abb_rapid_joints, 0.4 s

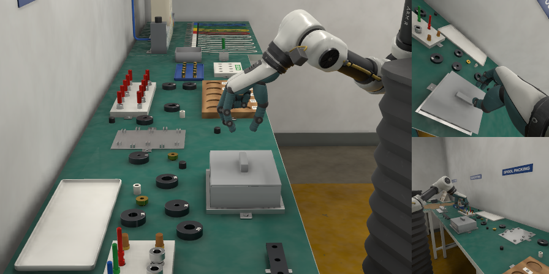R joints -21 19 138 -4 -82 34, 320 -315 156, 4 -4 -100, 93 -37 5, 28, tips 15 25 124, 24 68 125, 6 69 126, -10 40 66, -22 39 59. Torso joints 434. Base. Camera 828 706 551, -36 -87 -35, -92 39 0
MoveAbsJ [-21.0,19.2,137.8,-4.5,-81.9,33.5], vmax, fine, tool0;
g_MoveTo 28.5;
Set_thumb [15.0,25.0,124.4];
Set_index [23.9,68.3,125.4];
Set_middle [6.0,68.7,125.5];
Set_ring [-9.7,40.3,65.9];
Set_little [-21.6,38.5,59.1];
Set_torso [434.4];
Set_base [0.0,0.0,0.0];

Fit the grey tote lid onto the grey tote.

MoveAbsJ [-20.0,20.8,139.5,-3.2,-84.8,34.2], vmax, fine, tool0;
g_MoveTo 28.7;
Set_thumb [14.9,25.1,124.4];
Set_middle [6.0,69.1,125.6];
Set_ring [-9.8,40.1,65.8];
Set_little [-21.3,38.6,59.3];
Set_base [-0.1,-0.1,0.0];
